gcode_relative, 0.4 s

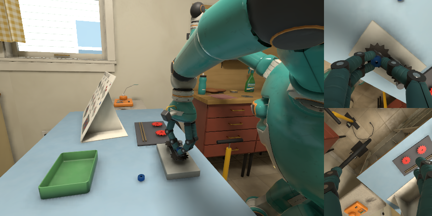R 478 -167 341, 0 0 -100, 0 100 0, 126, tips 0 -75 146, 12 74 147, -12 74 147. L 389 288 74, 1 0 -100, 95 -32 1, 8, tips 0 13 145, 12 -12 147, -12 -12 146. Base. Camera 253 725 318, 40 -88 -26, -91 -42 3

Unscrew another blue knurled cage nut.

T2 G91 G1 X-0.2 Y3.0 Z-0.1 A-0.5 B-0.2 C51.5 S0.0
